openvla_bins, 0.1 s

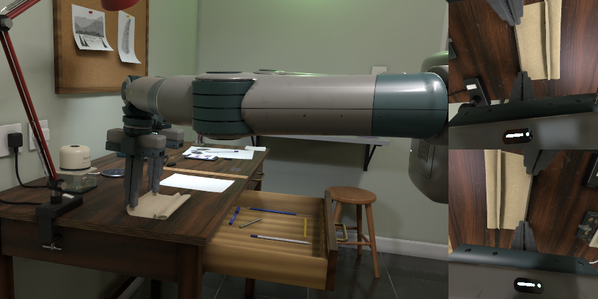R -190 101 1065, -12 97 19, -97 -16 20, 2. L -221 123 938, -12 98 19, 97 16 -20, 2. Base. Camera 1072, 5 -98 -18

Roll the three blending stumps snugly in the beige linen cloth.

138 121 124 131 126 141 3 138 121 124 131 126 142 3 128 128 128
